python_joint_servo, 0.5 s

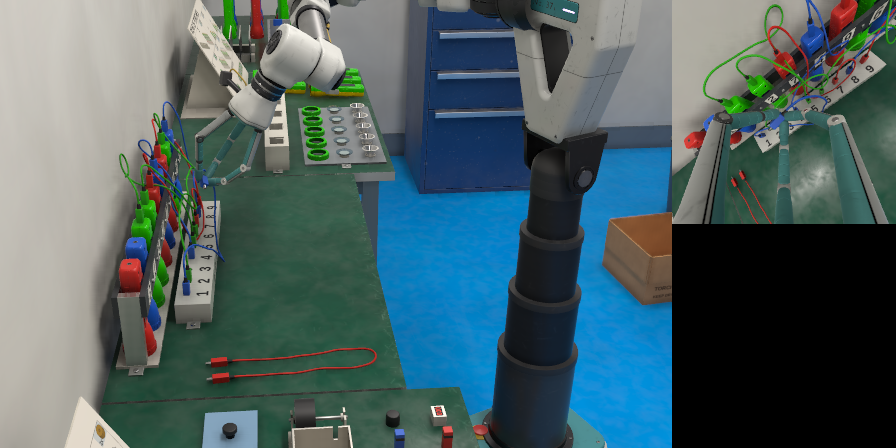R joints 84 59 -103 127 42 -85 -103, 591 -296 216, 49 -27 -83, -87 -4 -50, 6, tips 0 -14 199, 5 3 197, -7 4 198. Torso joints 448. Base. Camera 1041 1111 863, -41 -79 -45, -89 46 0
arm.servo_j([1.472, 1.025, -1.796, 2.222, 0.740, -1.489, -1.792])
arm.gripper.move(0.006)
arm.move_thumb(0.000, -0.014, 0.199)
arm.move_index(0.005, 0.003, 0.197)
arm.move_middle(-0.007, 0.004, 0.198)
torso.move(0.448)
base.move(0.000, 0.000, 0.000)

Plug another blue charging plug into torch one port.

arm.servo_j([1.561, 0.846, -1.996, 2.143, 0.535, -1.517, -2.378])
arm.gripper.move(0.009)
arm.move_thumb(0.000, 0.009, 0.190)
arm.move_index(0.000, -0.011, 0.193)
arm.move_middle(0.000, -0.012, 0.192)
